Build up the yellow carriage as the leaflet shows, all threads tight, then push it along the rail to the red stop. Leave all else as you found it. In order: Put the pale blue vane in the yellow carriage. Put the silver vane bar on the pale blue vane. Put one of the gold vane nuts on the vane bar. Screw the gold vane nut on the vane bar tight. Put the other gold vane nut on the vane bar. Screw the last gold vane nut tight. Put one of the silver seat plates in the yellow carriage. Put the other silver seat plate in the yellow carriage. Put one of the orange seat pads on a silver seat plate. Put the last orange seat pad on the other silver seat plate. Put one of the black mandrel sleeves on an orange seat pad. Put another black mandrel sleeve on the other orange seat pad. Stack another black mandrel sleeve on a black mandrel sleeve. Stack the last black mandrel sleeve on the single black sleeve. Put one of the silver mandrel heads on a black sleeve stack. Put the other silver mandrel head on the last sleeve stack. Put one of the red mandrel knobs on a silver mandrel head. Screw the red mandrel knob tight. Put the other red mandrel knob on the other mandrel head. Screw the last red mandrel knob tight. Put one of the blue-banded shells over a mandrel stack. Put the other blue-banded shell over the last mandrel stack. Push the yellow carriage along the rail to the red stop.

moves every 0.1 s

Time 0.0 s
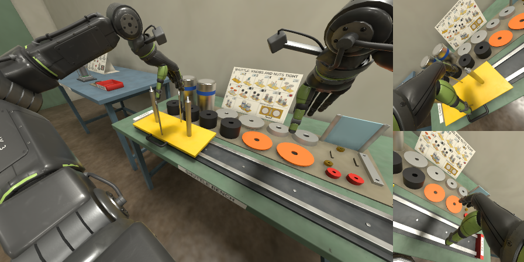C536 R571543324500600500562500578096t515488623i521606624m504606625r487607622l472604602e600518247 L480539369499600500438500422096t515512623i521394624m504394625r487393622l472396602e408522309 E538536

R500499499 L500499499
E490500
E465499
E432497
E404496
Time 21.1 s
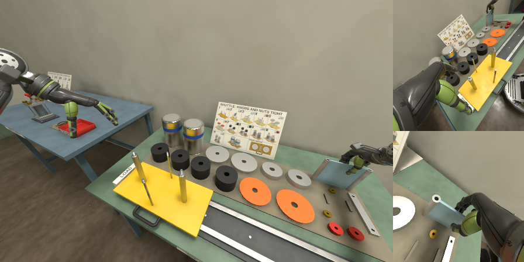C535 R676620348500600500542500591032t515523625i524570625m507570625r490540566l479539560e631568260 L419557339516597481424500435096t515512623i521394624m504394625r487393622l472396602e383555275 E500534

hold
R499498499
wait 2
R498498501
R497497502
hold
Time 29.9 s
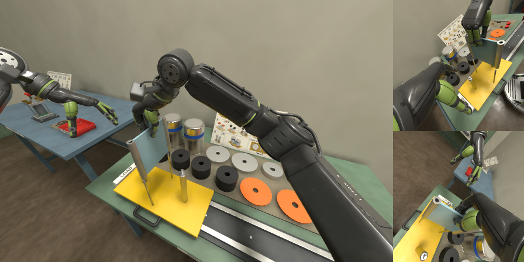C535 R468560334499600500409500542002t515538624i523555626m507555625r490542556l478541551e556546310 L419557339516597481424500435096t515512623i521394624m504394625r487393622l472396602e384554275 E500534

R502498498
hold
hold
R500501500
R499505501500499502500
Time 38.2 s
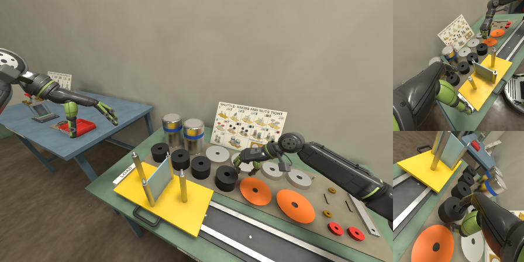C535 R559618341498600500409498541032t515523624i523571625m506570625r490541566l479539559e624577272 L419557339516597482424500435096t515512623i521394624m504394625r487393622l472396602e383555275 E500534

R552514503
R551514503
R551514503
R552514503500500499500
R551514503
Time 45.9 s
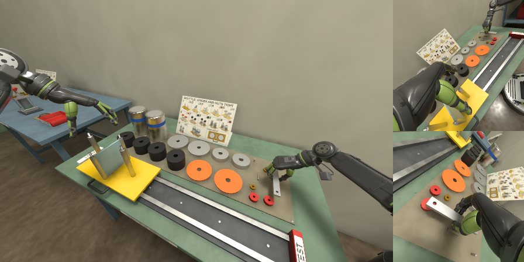C535 R595631344500600500408500539020t515530624i524565625m506566625r490542556l478541551e628577264 L419557339516597481424500435096t515512623i521394624m504394625r487393622l472396602e383555275 E500534

R453478494
R454478495
R453478495
R453478495500501500500
R453478494
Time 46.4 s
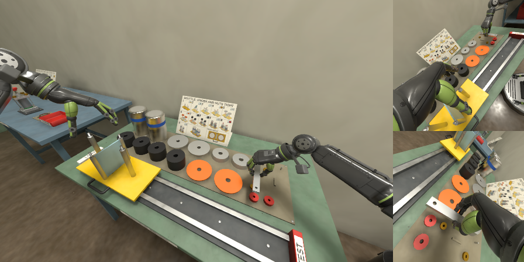C535 R569619341501600500408501540020t515530624i524565625m506566625r490543556l478542551e626576268 L419557339516597481424500435096t515512623i521394624m504394625r487393622l472396602e383555275 E500534

R453478494
R453479494500500501500e487498521
R454479495e485497523
R454478495e482497525
R453478494
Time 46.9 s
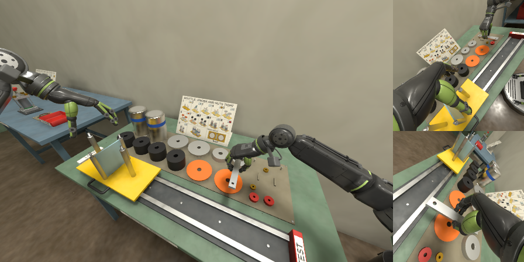C535 R543608339500600500408500540020t515530624i524565625m506566625r490543556l478542551e618575280 L419557339516597481424500435096t515512623i521394624m504394625r487393622l472396602e383555275 E500534

R453478494
R454479494
R454478494
R454478494
R454478494500501500500
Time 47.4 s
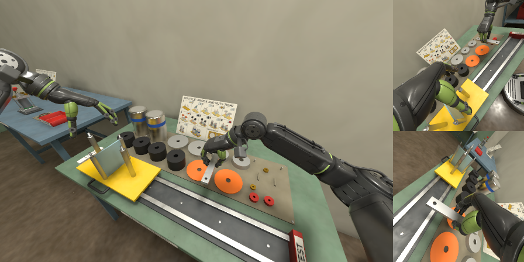C535 R517597336500600500408500540020t515530624i524565625m506566625r490543556l478542551e603573295 L419558339516597481424500435096t515512623i521394624m504394625r487393622l472396602e384555275 E500534

R454478494
R454478494
R455479494
R455479494e461481517
R456479494e461480514
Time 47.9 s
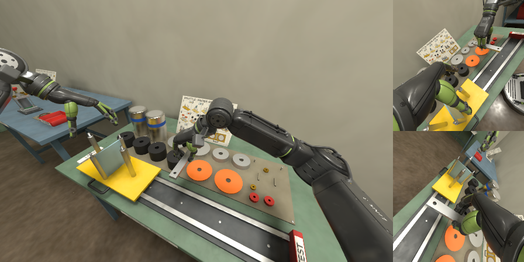C535 R492586333501600500409501541020t515530624i524565625m506566625r490543556l478542551e582565306 L419557339516597481424500435096t515512623i521394624m504394625r487393622l472396602e384555275 E500534

R461480494e463486510
R467484495e466489507
R475487496e475489504
R483491497
R492493498
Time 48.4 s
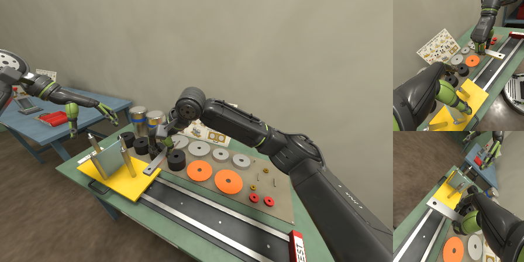C535 R475580332501600500409501541020t515530624i524565625m506566625r490543556l478542551e566559310 L419558339516597482424500435096t515512623i521394624m504394625r487393622l472396602e384555275 E500534

hold
hold
hold
R501498499
R501498499500501500500 B501502500
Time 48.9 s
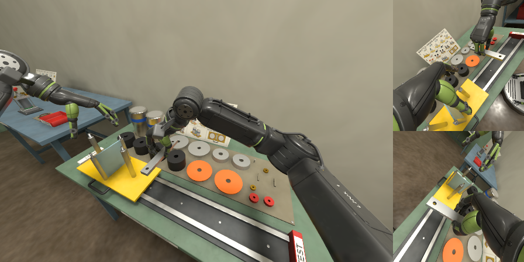C535 R474579332501600500409500541020t515530624i524565625m506566625r490543556l478542551e566559310 L419558339516597481424500435096t515512623i521394624m504394625r487393622l472396602e384555275 E500534

B504508500
R500499499500500500500 B508517500
B512527500
B516535500
B519542500
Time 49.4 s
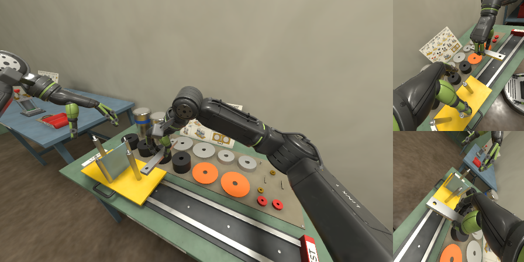C534 R474579332500600500409500542020t515530624i524565625m506566625r490543556l478542551e564559311 L418558339516597482424500435096t515512623i521394624m504394625r487393622l472396602e383555275 E500534

B521547500
B523551500
B525554500
B526556500
B526556500
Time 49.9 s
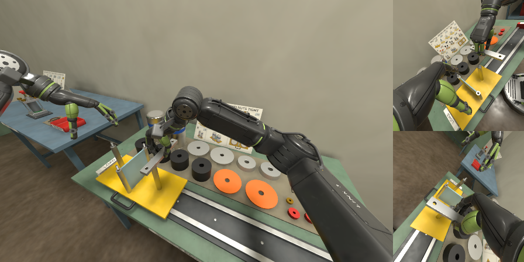C535 R474579332501600500409500542020t515530624i524565625m506566625r490543556l478542551e565558310 L419558339516597482424500435096t515512623i521394624m504394625r487393622l472396602e384555275 E500534

B525554500
B523551500
B521547500
B518540500
B515533500
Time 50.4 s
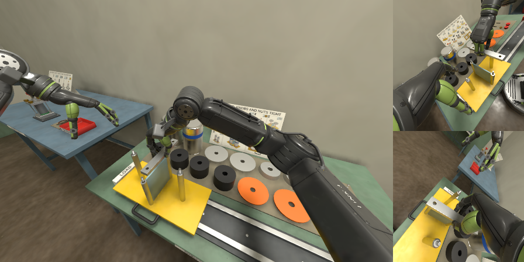C535 R475579331501600500409501542020t515530624i524565625m506566625r490543556l478542551e567558310 L420559338516597481424500435096t515512623i521394624m504394625r487393622l472396602e385555274 E500534

B511525500
B507517500
B503508500
hold
hold
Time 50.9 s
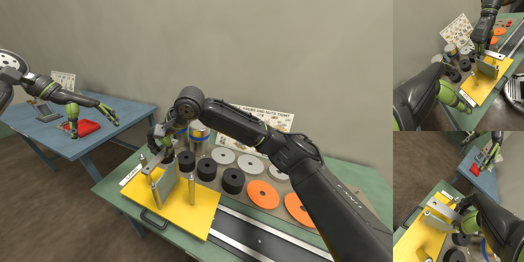C535 R475579331501600500409500542020t515530624i524565625m506566625r490543556l478542551e567558310 L420558338516597481424500435096t515512623i521394624m504394625r487393622l472396602e385555274 E500534

hold
hold
hold
hold
hold
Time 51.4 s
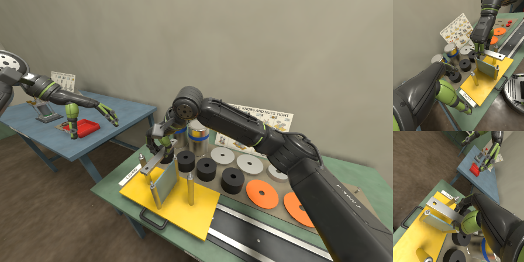C535 R474579332501600500409501542020t515530624i524565625m506566625r490543556l478542551e566558310 L419559339516597481424500435096t515512623i521394624m504394625r487393622l472396602e384555275 E500534

hold
hold
R501509499
R501519499
R501521499500501501500t504526490i498486496
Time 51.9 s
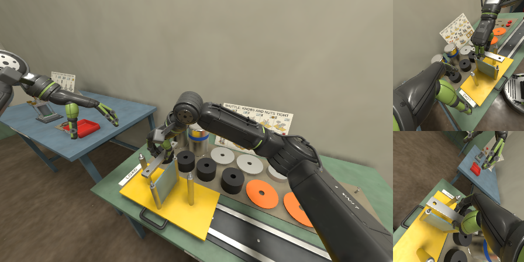C535 R474584332501600500409500542020t515530624i524565625m506566625r490543556l478542551e566561310 L419558339516597482424500435096t515512623i521394624m504394625r487393622l472396602e384555275 E500534

R502517500
R502510499
R501503498
hold
hold
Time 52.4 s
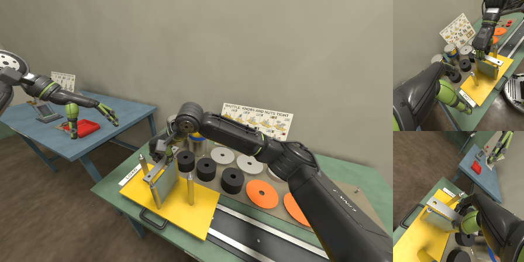C535 R474589332500600500410500543020t516530624i524566625m506565625r490543556l478542551e567565309 L419558339516597482424500435096t515512623i521394624m504394625r487393622l472396602e384555275 E500534

hold
hold
hold
R502498499
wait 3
R501504500499498500500
R501509501499497499500
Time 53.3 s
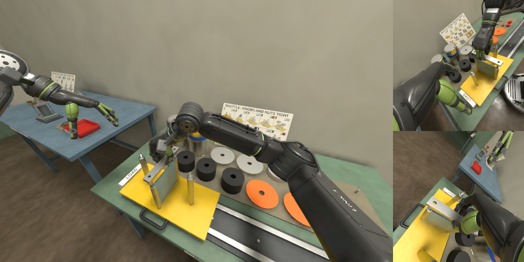C535 R474590332500600500409500541020t516530624i524566625m506565625r490543556l478542551e567565309 L419558339516597482424500435096t515512623i521394624m504394625r487393622l472396602e384555275 E500534

R501507500
R500502499
hold
Rt502526490m500489496
hold
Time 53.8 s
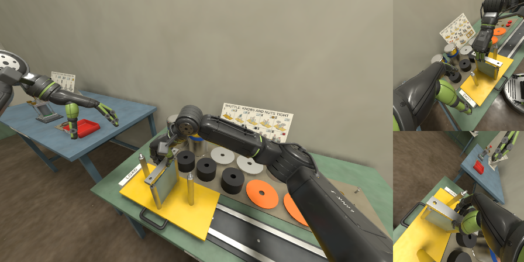C535 R474592332501600499408501540020t516530624i524566625m506565625r490543556l478542551e567566309 L419558339516597481424500435096t515512623i521394624m504394625r487393622l472396602e384555275 E500534

hold
R502500499
R501502499
R501504499499500501500
R501504499
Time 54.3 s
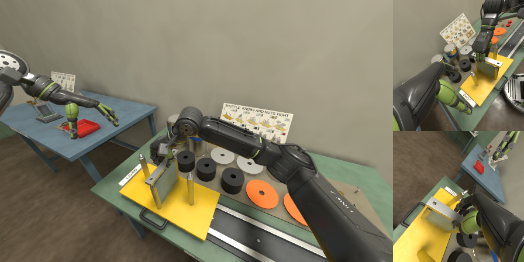C535 R474594332500600499408501540020t515530624i524565625m507566625r490543556l478542551e567567309 L419558339516597481424500435096t515512623i521394624m504394625r487393622l472396602e384555275 E500534

R501504499
R501504499
R501504498
R500505498
R500505499
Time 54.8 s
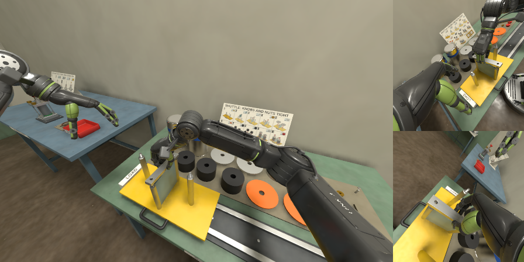C535 R474596332500600498408500540020t515530624i524566625m507566625r490543556l478542551e568569309 L419558339516597481424500435096t515512623i521394624m504394625r487393622l472396602e384555275 E500534

R501498499
hold
hold
hold
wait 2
Ri498487495m499487494
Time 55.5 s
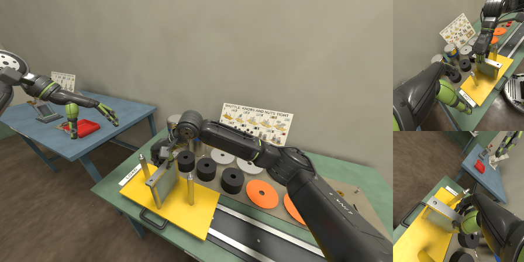C535 R474596332500600498408501540020t516530624i524566625m507566625r490543556l478542551e568569309 L419558339516597481424500435096t515512623i521394624m504394625r487393622l472396602e384555275 E500534

R501501498
R500503498
R500504499
R501504499
R501504499
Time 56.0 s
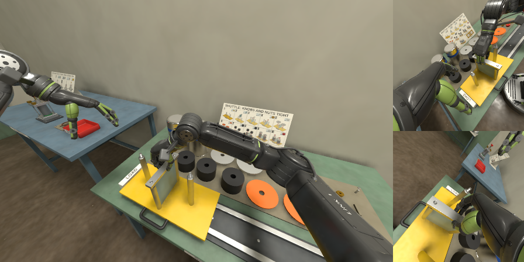C535 R474598332500600498408501540020t516530624i523566625m506565625r490543556l478542551e568570309 L419558339516597481424500435096t515512623i521394624m504394625r487393622l472396602e384555275 E500534

R501504499501500500500
R501504498
R501505498
R501504499
hold
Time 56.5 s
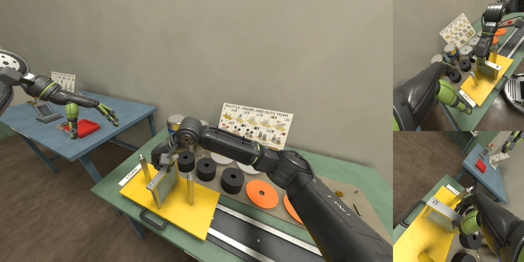C535 R474601332500600499408500540020t516530624i523565625m506565624r490543556l478542551e568572308 L419558339516597482424500435096t515512623i521394624m504394625r487393622l472396602e384555275 E500534

hold
R501499499
hold
hold
R501499499
R501498499
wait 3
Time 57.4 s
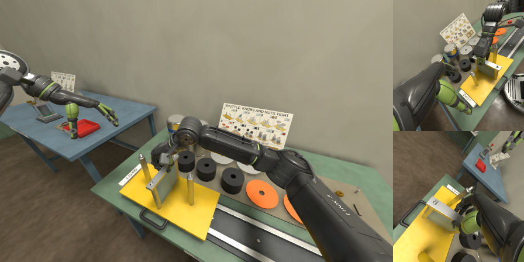C535 R474601332500600499408501540020t516530624i523566625m506565624r490543556l478542551e568572308 L419558339516597481424500435096t515512623i521394624m504394625r487393622l472396602e384555275 E500534

hold
R501500499t501515496i499493499m500493498
R501501499t500501500i500499500m500499500
R501502499t500498500i500502500m500502500
Rt500496500i500504500m500504500
Rt500491500i500508500m500508500r500499502l500499501
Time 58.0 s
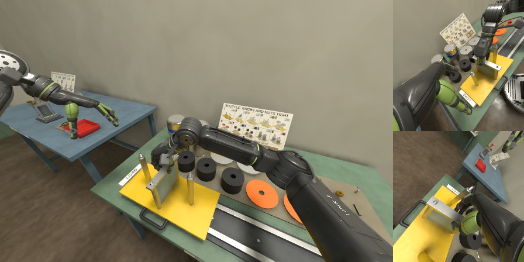C535 R474601332500600499408500540025t515527624i523568625m506567625r490543556l478542551e568572308 L419558339516597482424500435096t515512623i521394624m504394625r487393622l472396602e384555275 E500534

Rt500490500i500509500m500508500r500499504l500498504
Rt500493500i500504500m500505500r500497505l501497504
Rt500498500r500499506l501499505
hold
Rr500500504l500500503
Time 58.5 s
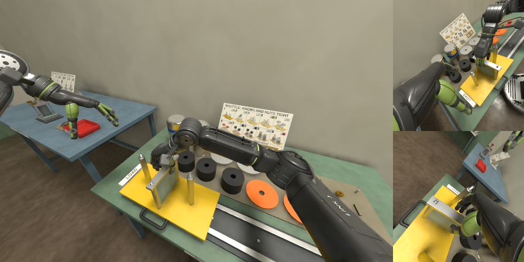C535 R474601332500600499408500540040t515519624i523574625m506575625r490540563l479539556e568572308 L419558339516597481424500435096t515512623i521394624m504394625r487393622l472396602e384555275 E500534

hold
Rr500500502l500500502
Rr500500502
hold
hold
R501489499t500505500i500496500m500496500
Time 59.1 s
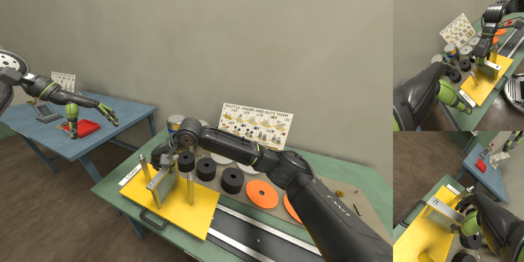C535 R474601332500600499408501540040t515519624i523574625m506575625r490540566l478539559e568572308 L419558339516597481424500435096t515512623i521394624m504394625r487393622l472396602e384555275 E500534

R502479499
R506475499501503501500i500496500m500496500
R511478499502506501500t499500500i501500500m500501500
R519484501503511501500t500507499i500497500m500497500r500500499
R524491502504515502500t500501500i500498500r499500500
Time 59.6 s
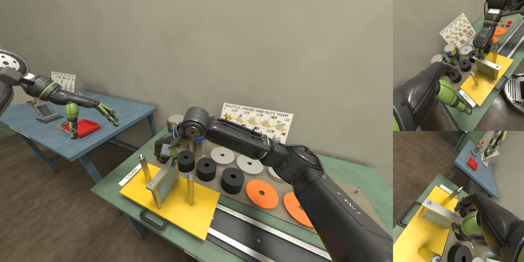C535 R479591333498600503414497551029t515526624i524569625m506570625r490540566l478539559e571567309 L419558339516597481424500435096t515512623i521394624m504394625r487393622l472396602e384555275 E500534

R526494503505516502500t501509498i499495499m500495499r500500499
R526495503505516501500t500498500i500500501m500501500r500500501
R525495503505516501500t500498501i500501501m500500501
R525495503505516502500i500502500m500501501
R525495502504516502500
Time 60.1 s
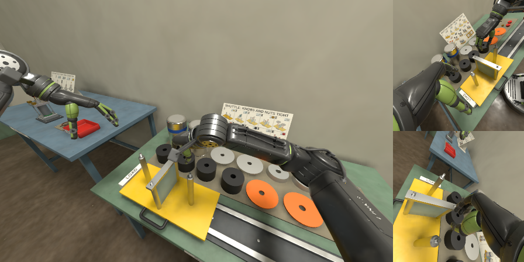C535 R493588336497599513434488574028t515526625i523568625m506569625r490540567l478540559e582567306 L419558339516597481424500435096t515512623i521394624m504394625r487393622l472396602e384555275 E500534

R526495502504516501500r500500499
R526495503505516501500e513495496
R525495503505516501500
R525494502504516501500
R525494503504517502500
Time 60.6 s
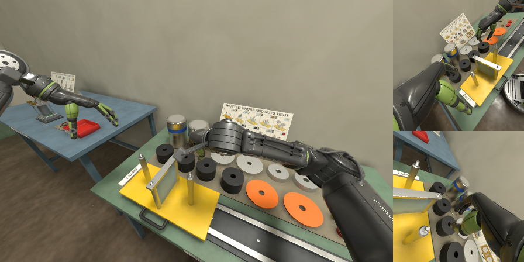C535 R506585338500597522461479590028t515525625i523569625m506568625r490540566l478540559e590566304 L419558339516597481424500435096t515512623i521394624m504394625r487393622l472396602e384555275 E500534

R525495503505517502500
R525495502505516501500
R525495502505516501500
R526495503505516501500
R525495503504516501500
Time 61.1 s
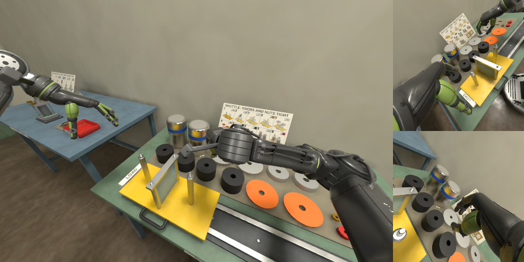C535 R520583340505595531490470595028t515525625i523569625m506568625r490540566l478540559e594566302 L419558339516597482424500435096t515512623i521394624m504394625r487393622l472396602e384555275 E500534

R525495503504516501500
R525495503505516502500
R525495503505516502500e504495498
R524495503505516501500e504490499
R524495503504516501500e503488499
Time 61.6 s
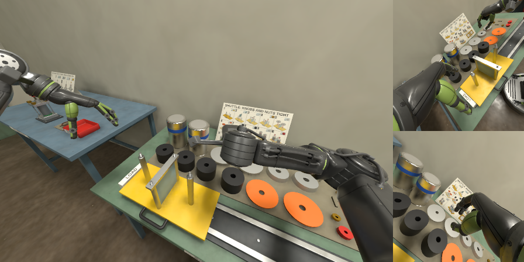C535 R534580343512592537520461590028t515525625i523569625m506568625r490540566l478540559e597564301 L419558339516597481424500435096t515512623i521394624m504394625r487393622l472396602e384555275 E500534

R521495503504515501500e505480499
R518496502503512501500e507472498
R514496501503509501500e506474497 Le499500501
R511497500502507501500e502481498
R506498499e501491499
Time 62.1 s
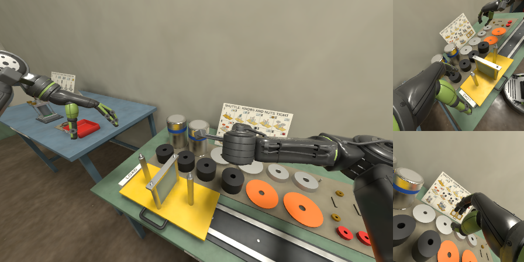C535 R542579344518590539538457582028t515525625i523569625m506568625r490540566l478540559e600552299 L419558339516597482424500435096t515512623i521394624m504394625r487393622l472396602e383555275 E500534

Re499499500
hold
hold
R501499499 B498502500
B493508500
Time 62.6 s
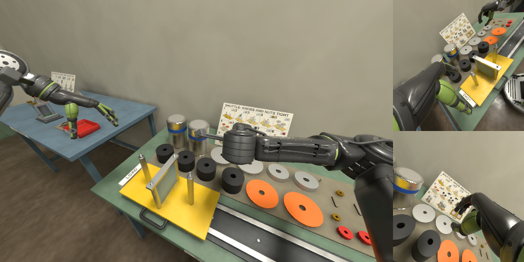C535 R541579344518591538538458582028t515525625i523569625m506568625r490540566l478540559e599552299 L419558339516597481424500435096t515512623i521394624m504394625r487393622l472396602e383555275 E500534

B486516500
B478524500
B471531499
B465538499
B461543499
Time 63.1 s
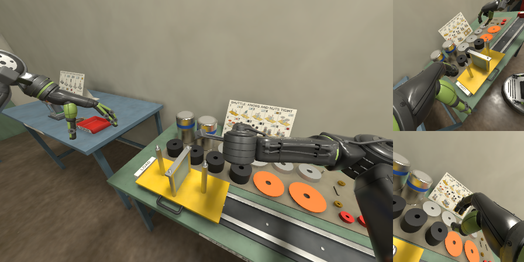C535 R541579344517591539537458582028t515525625i523569625m506568625r490540566l478540559e601552301 L418558338516597482424500435096t515512623i521394624m504394625r487393622l472396602e385555276 E500534

B458546500
B457547499
B457547499
B458547499
B460544500
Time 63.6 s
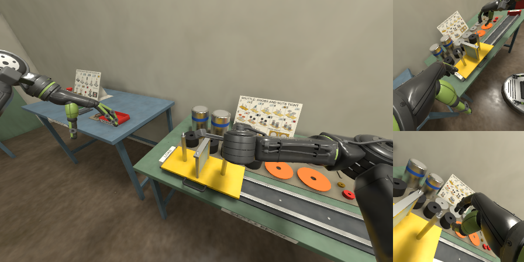C534 R542579344518590539537457582028t515525625i523569625m506568625r490540566l478540559e602552302 L419558339516597482424500435096t515512623i521394624m504394625r487393622l472396602e386555277 E500534

B464540500
B469534500
B475528499
B482520499
B489512500
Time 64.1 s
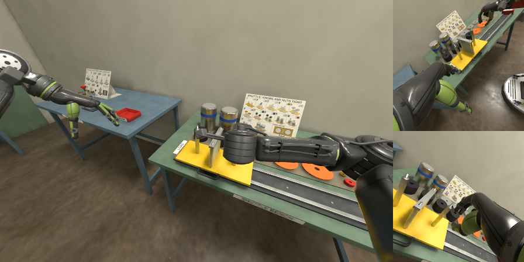C534 R542579345518590539537457582028t515525625i523569625m506568625r490540566l478540559e602552301 L420558339516597482424501435096t515512623i521394624m504394625r487393622l472396602e386555277 E500534

hold
hold
R504509499e499498500 B500500500
R504518497e504497498
R504524494e507495496
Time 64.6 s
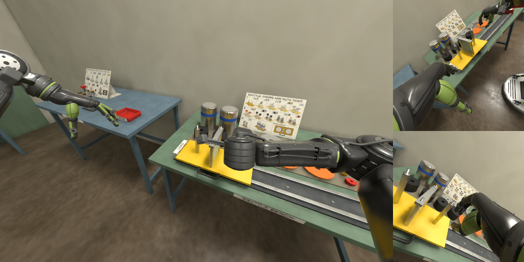C535 R543584344518591539537458582028t515525625i523569625m506568625r490540566l478540559e601551298 L419558339516597481424500435096t515512623i521394624m504394625r487393622l472396602e383555275 E500534

R505531493500499500500e507503496
R507539495e506515497
R507544498e503521498 Le501501503
R505547499e499524500
R502546499e498525500
